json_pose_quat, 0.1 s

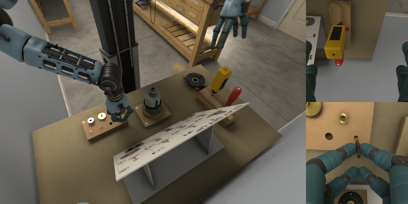R 301 -274 894, 0 0 -100, 16 99 0, 1, tips 19 -7 131, 19 10 131, -19 8 130, -19 -4 130. L 426 184 1122, 30 -5 -95, 15 99 0, 112, tips 19 66 131, 19 -66 131, -19 -66 131, -19 66 131. Base. Camera 631 -408 1442, -43 42 -80, 67 74 2
{"right": {"position": [0.301, -0.274, 0.894], "rotation": [0.001, 0.079, 0.997, 0.000], "gripper": 0.001, "thumb": [0.019, -0.007, 0.131], "index": [0.019, 0.010, 0.131], "middle": [-0.019, 0.008, 0.130], "ring": [-0.019, -0.004, 0.130]}, "left": {"position": [0.426, 0.184, 1.122], "rotation": [0.154, 0.073, 0.985, -0.012], "gripper": 0.112, "thumb": [0.019, 0.066, 0.131], "index": [0.019, -0.066, 0.131], "middle": [-0.019, -0.066, 0.131], "ring": [-0.019, 0.066, 0.131]}, "base": [0.000, 0.000, 0.000]}

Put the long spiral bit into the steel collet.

{"right": {"position": [0.304, -0.266, 0.954], "rotation": [0.000, 0.023, 1.000, 0.000], "gripper": 0.000, "thumb": [0.019, -0.001, 0.128], "index": [0.019, 0.000, 0.127], "middle": [-0.019, 0.000, 0.127], "ring": [-0.019, 0.004, 0.127]}}
